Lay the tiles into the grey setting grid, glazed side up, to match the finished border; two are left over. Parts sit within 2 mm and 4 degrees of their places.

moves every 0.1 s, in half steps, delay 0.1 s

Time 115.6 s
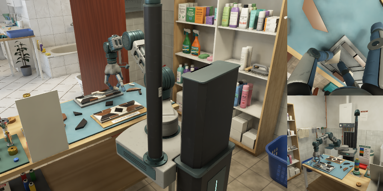C525 R446652616502600497419500441023t500480657i615500645m500522657r381500642e484566560

R500504500
R502508501500502500500
R502512501
R500512500
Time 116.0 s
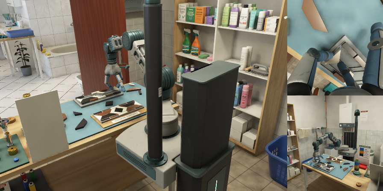C525 R446653616502600497419500441023t500480657i615500645m500522657r381500642e484566561

R500508500
R501506498
R500504500
hold
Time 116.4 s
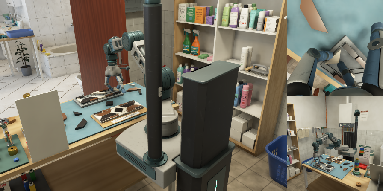C525 R446655616502600497419500442023t500480657i615500645m500522657r381500642e483567561

R499500502
hold
hold
hold
Rt500501500m500498499
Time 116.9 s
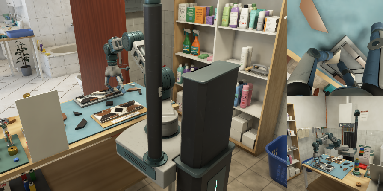C525 R446655616502600497419500442023t500480657i615500645m500522657r381500642e483567561

Rt500501500m500501500
Rt500498500m500502500
Rt500496500m500504500
hold
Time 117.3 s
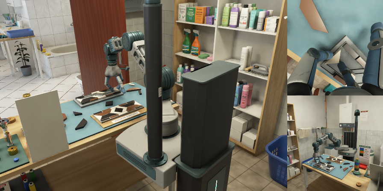C525 R446655616502600497419500442025t500479658i615500645m500523657r381500642e483567561

hold
hold
hold
R500492500e506502499
R500480500
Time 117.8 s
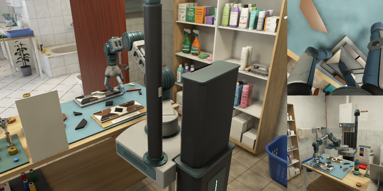C525 R446655616502600497419500442031t500476658i615500645m500526657r381500642e483567561

R506470499502502501500t500503500i509500493m500495500r495500496
R514468498502504501500
R533476494500510500500t500502499m500499499
R553488494500516500500t500503499i499500500m500497499r501500500
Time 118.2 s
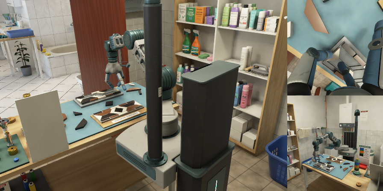C525 R448649616501600498417500444025t500478658i623500640m500522657r377500639e486565560

R573496491500522500500t500501500i501500499m500499500r499500499
R588500487502526501500r499500499
R598500486502530501500
R601500486502530501500t500499500
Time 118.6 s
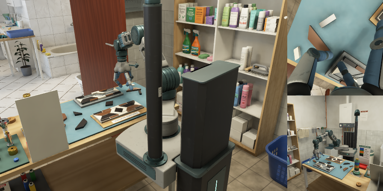C525 R465649614501600499409500458023t500480657i624500638m500521657r376500638e496559557

R593508487502528501500
R580520488500524500500
R560530491500518500500
R541532495500512500500
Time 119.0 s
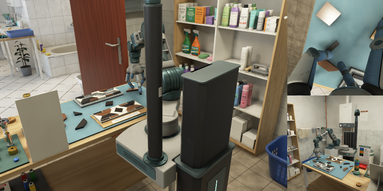C525 R483651612500600500403500477024t500479657i624500638m500521657r376500638e508554553

R522526496500506500500
hold
hold
hold
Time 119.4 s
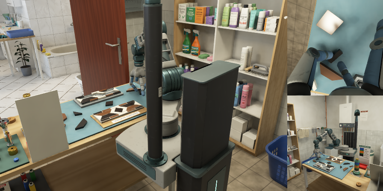C525 R487656611499600500402499481024t500479657i624500638m500521657r376500638e511554554

hold
R500508500
R500518500
R500520500t500502499i497500502m500497499r503500502
R500514500t500505500i499500500m500496500r501500500
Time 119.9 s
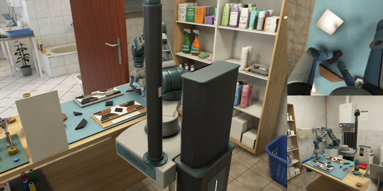C525 R487658611500600500402500481023t500479657i624500638m500521657r376500638e511554554

R500508500501500498500i501500499r499500500
Rt500504501i502500499m500497501
Rt500505500m500496500
Rt500505500m500495500
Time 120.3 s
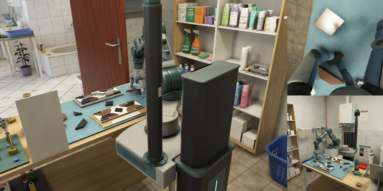C525 R487660611500600500402500481014t500484658i624500638m500517657r376500638e510555555

Rt500501500m500499500
Rt500502498i498500501m500496498r502500502
R500496500i497500503r503500503
R500492500t500504499i496500504m500495498r503500503
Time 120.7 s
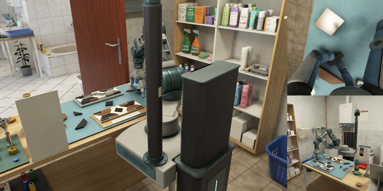C525 R487659611500600500402500481012t500485658i623500639m500516658r377500639e510555555

R500482500i494500505r503500502
R497474500500502500500i497500503r502500502
R488468503500508500500r502500502
R473464507499518502500t500503498i498500501r504500503
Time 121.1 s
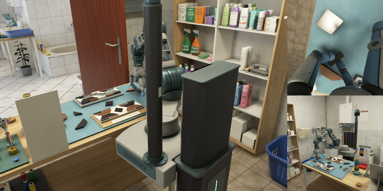C525 R487655611500600501402500482011t500486658i618500643m500517658r380500642e510554553

R446466513497534500500i500500499r501500501
R424472520498550499500i499500500r501500500e455516515
R398486526498564499500i499500501r501500501
R386496529499574502500
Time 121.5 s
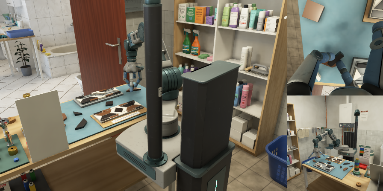C525 R474649614500600499401500511011t500486658i617500643m500517658r382500643e505555554

R379500532499580502500
R380500530499578502500i499500501r499500499
R395500526499570502500
R413504522499558502500
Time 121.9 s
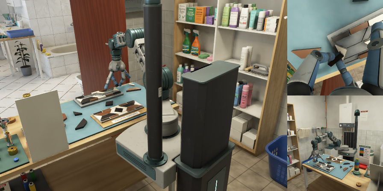C525 R449648620499600498422500562011t500486658i616500645m500517658r383500644e487563561

R440514516500540503500r501500501
R461524509502524501500
R484518506502512501500
Rt500502499r499500499
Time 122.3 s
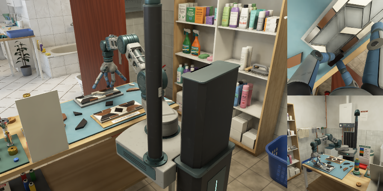C525 R437652623498600498441501581011t500486658i616500645m500517658r383500644e476571564

hold
hold
hold
R500506500
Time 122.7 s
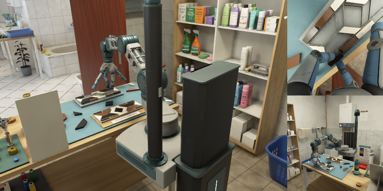C525 R437652623498600498441500581011t500486658i616500645m500516658r382500643e476572564

R501512498500502500500r501500501
R501516498
R501514498
R500508500m500495497r499500499
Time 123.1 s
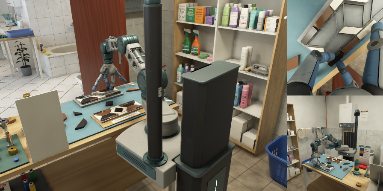C525 R437655623498600498442500581011t500486658i616500645m500516658r382500644e476572565

R500504500
R500502500
R502502501
hold
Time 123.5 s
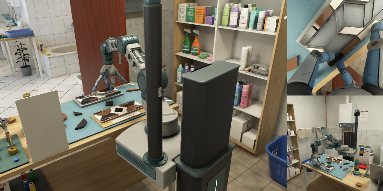C525 R437656623498600498442500581011t500486658i616500645m500516657r381500643e476573565

hold
hold
Rm500496499
Rt500501500m500499500
Rt500499500m500501500
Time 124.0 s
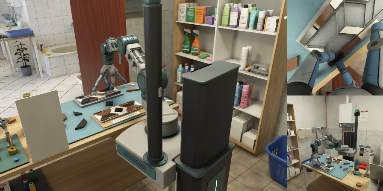C525 R437656623498600498442500581012t500486658i616500645m500516658r381500643e476573565

Rt500497500m500503500
Rt500496499m500504499
hold
Rt500497500i504500497m500501500r498500498
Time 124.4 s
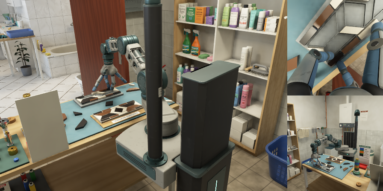C525 R437656623498600498442500581018t500482658i616500645m500519657r381500643e476573565

Ri506500495r496500497
R500498500i506500495r496500496
R500486500i504500496
R502474501t500499500m500501500r498500498
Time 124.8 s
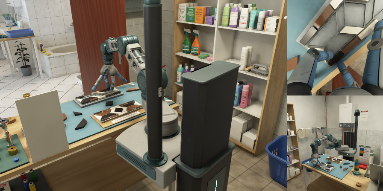C525 R438655623498600498442500581021t500480658i622500640m500520658r378500640e476573565

R509466504500508500500i502500498r498500498
R520468510500518500500
R538478522500532500500r499500499
R557492533501546498500
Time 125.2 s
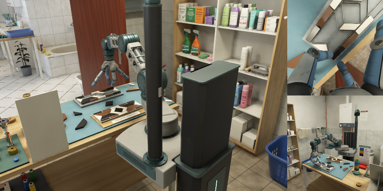C525 R440649625497600499449500586023t500479658i624500638m500521658r376500638e477570564

R574500545501562498500
R583502549501572498500
R588502553500576497500
R586502552500574497500
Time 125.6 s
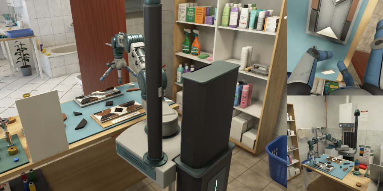C525 R456649634498600500494500600023t500479658i624500638m500521658r376500638e483571568

R578514546500566497500
R564526538501554498500
R544534529501538498500
R527532517500524500500
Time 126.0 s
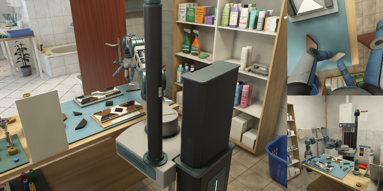C525 R471652644500600500538500592023t500479658i624500638m500521658r376500638e489579574

R513518506
R503506502
R500500500501500498500
hold
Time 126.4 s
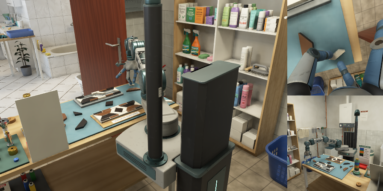C525 R474656645500600500545500589023t500479658i624500638m500521658r376500638e491582576

hold
hold
R500508500
R500516500t500501499m500498499
R500518500t500503499i497500502m500496499r502500502
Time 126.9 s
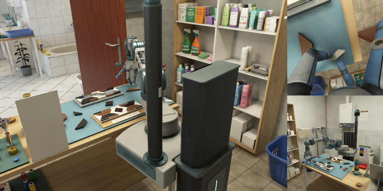C525 R474656645500600500545500589023t500479658i624500638m500521658r376500638e490582575

R500514500t500505500i501500500m500495500r500500499
R500508500r500500499
Rt500504500m500496500r499500499
Rt500501500m500495500
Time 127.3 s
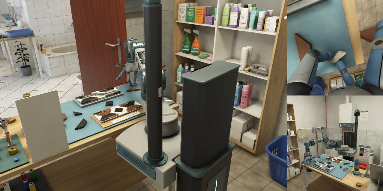C525 R474659645500600500545500589014t500483657i624500638m500517657r377500638e490583576

Rt500501499m500498499
Rt500502499i498500502m500498498r504500503
Ri497500503r506500505
R500498500t500503499i496500503m500497499
R500492500i497500503
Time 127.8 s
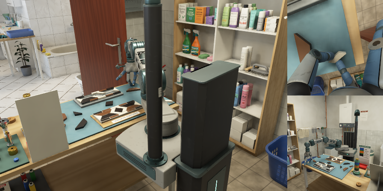C525 R474659645500600500545500589013t500484657i623500639m500516657r379500640e490583576

R500482500i497500502r503500502
R498472499500498500500i496500503m500496498r503500502
R492466494500492500500
R486464485499482502500
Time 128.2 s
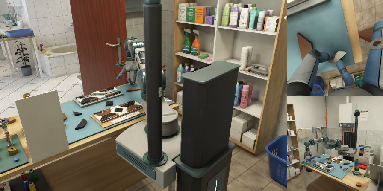C525 R474656645500600500544500590012t500485657i619500643m500516658r383500644e490582575

R473468473499466502500
R463472462500452500500e497450473
R450484450500438500500e492448467
R446494442499428502500
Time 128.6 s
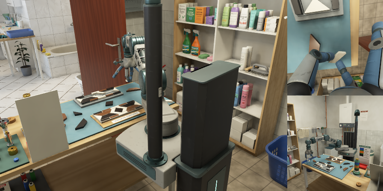C525 R468649640500600500523500597012t500485657i617500644m500516657r384500644e489574571

R438500439499424502500
R438500439499422502500
R441498438499422502500
R441498438499424502500
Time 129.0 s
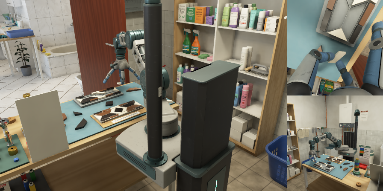C525 R456649627499600500468500595012t500485657i617500644m500516657r384500644e486565564

R440500440499424502500
R438500439499422502500
R440500440498422499500
R440498440498424499500
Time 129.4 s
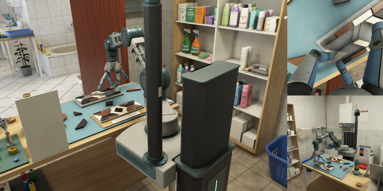C525 R444649614498600499422499563012t500485657i617500644m500516657r384500644e482561558

R445500446497434500500
R457504457499446502500
R472514470499462502500
R481524482500476500500
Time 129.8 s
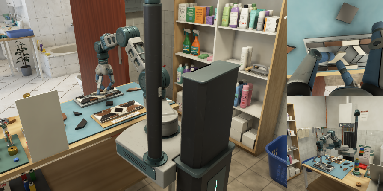C525 R433649603499600497402500518012t500485657i617500644m500516657r384500644e477559553

R491518491500488500500
hold
R500500500
hold
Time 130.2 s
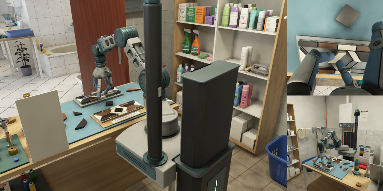C525 R430652600500600497400500507012t500485657i617500644m500516657r384500644e475560552

hold
R500506500500502500500
R501512498500504500500
R500514500
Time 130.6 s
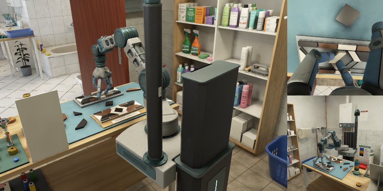C525 R430653600499600497400500507012t500485657i617500644m500516657r384500644e475560552

R500512500
R500508500
R500506500
R502502501
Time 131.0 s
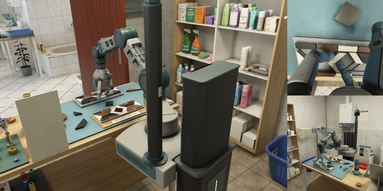C525 R430655600500600497400500509012t500485657i617500644m500516657r384500644e475561553

hold
hold
R499500502
hold
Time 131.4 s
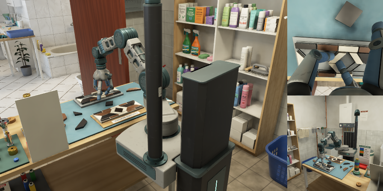C525 R430656600500600497400500509012t500485657i617500644m500516657r384500644e475561553

hold
R500500500
Rt500501500m500498499
Rt500499500m500499500
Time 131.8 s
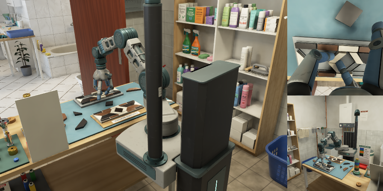C525 R430656600500600497400500509012t500485657i617500644m500516657r384500644e475561553

Rt500498500m500502500
Rt500497500m500504500
hold
Rt500498500i501500499r499500499
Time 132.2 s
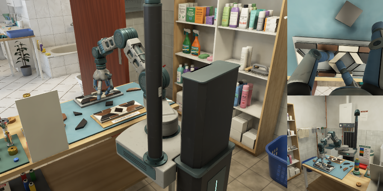C525 R430656600499600497400500509016t500482658i617500644m500517657r384500644e475561553

Ri504500497r496500497
Ri505500496r495500497
R500492500i505500496r494500496
R500480500i504500497r496500497e508500499
R499470494t500490500m500510500
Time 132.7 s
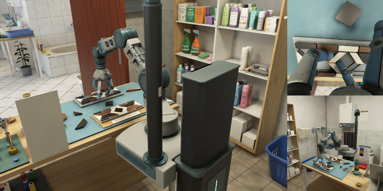C525 R430655600500600497400500509020t500480658i621500641m500520657r379500641e475561553

R498466482r499500499
R492474460t500492500r499500499
R487486439500502500500m500504500
R483496417500504500500
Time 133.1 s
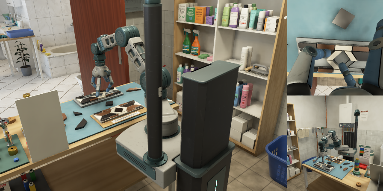C525 R429649596499600497400500509038t500471658i624500638m500528657r377500639e477558550

R480500400501504498500
R477500388501504498500
R476500385500504500500
R476500385500504500500
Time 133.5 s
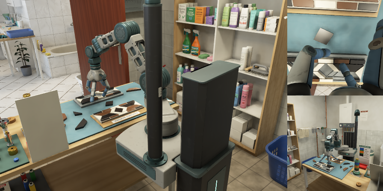C525 R426649576500600499401500512041t500470658i624500638m500530658r376500638e478551539

R478500386
R478500383498504499500
R476498385500504500500
R476500385500504500500
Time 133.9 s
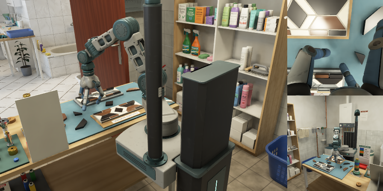C525 R421649552500600499401500515041t500470658i624500638m500530658r376500638e478546527

R476502385500504500500
R479508394
R482520408500502500500
R486530431
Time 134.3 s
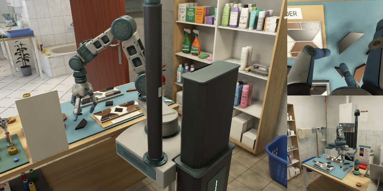C525 R417649528500600500402500518041t500470658i624500638m500530658r376500638e476544518

R491534454498502499500
R496526475
hold
hold
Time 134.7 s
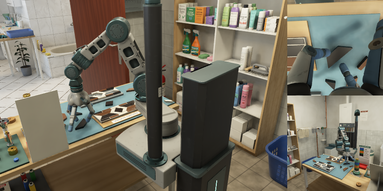C525 R415656517500600500402500519041t500470658i624500638m500530658r376500638e470545514

hold
hold
R500508500
R501516498t500501500m500498500
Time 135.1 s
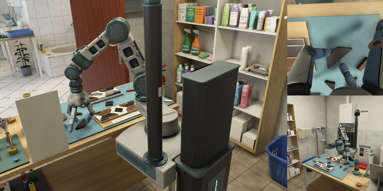C525 R415656517500600500402500519041t500470658i624500638m500530658r376500638e470545514

R501520498t500504498i498500502m500494498r502500502
R498514499t500505500i500500499m500495500r500500499
R500508500t500504500m500496500
Rt500503501i501500499m500497501
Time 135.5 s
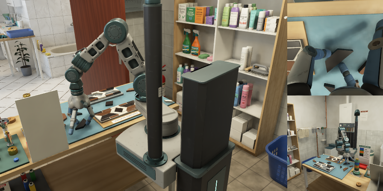C525 R415659516500600500402500519033t500473657i623500639m500526657r377500639e468546514

Rt500505500m500499500
Rt500502499i499500501m500496498r501500500
Rt500503498i496500504m500494497r504500503
Rt500503498i494500505m500492497r507500506
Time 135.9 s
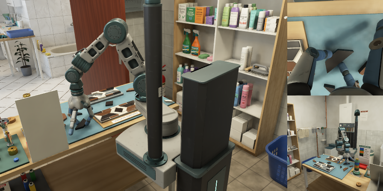C525 R415659516500600500402500519030t500476658i624500639m500525657r377500639e468546514

R500498500t500504499i494500505
R500492500i495500504r506500505
R500482500i494500505r507500505
R502472501i494500505r507500505
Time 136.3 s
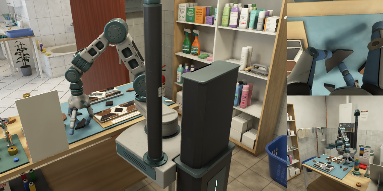C525 R415658516500600500402500519029t500476658i617500644m500524657r384500645e468546514

R502466511502502501500i496500503r506500504
R506464526500506500500i501500499r505500503
R511466550500512500500
R517472573500516500500
